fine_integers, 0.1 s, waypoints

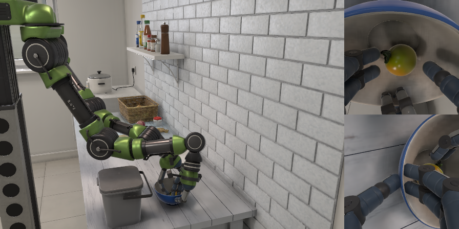R 496 -424 61, -25 40 -88, 12 92 38, 0, tips 0 -8 144, 12 9 147, -12 9 147. L 511 -354 52, 2 -38 -92, 98 -15 8, 49, tips 0 34 145, 12 -33 147, -12 -33 147. Camera 145 -1403 692, 31 91 -28, 95 -33 -1
49551,-42405,6092,-1006,-28093,-5856,16,0,-813,14440,1151,936,14682,-1152,891,14654,51073,-35368,5162,21488,18091,-3426,4921,0,3369,14526,1152,-3271,14652,-1151,-3253,14655

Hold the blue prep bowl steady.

49524,-42402,6024,-1014,-28093,-5882,0,0,-915,14438,1151,1040,14682,-1151,996,14653,50871,-34630,11671,21421,18138,-3387,5383,0,3769,14526,1152,-3671,14652,-1151,-3653,14655
